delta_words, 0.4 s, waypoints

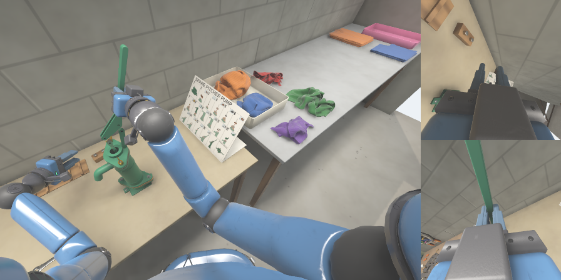R -261 301 423, -65 16 74, 72 45 53, 13. L -567 593 393, 8 42 90, 13 -90 41, 27. Base. Camera 786, 0 78 63, 100 0 0

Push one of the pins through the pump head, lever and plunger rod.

R right 1 up 1 near 1 tipaway 0 close 13 L left 14 down 35 away 34 tipnear 3 ccw 17 tipright 24 B500500500
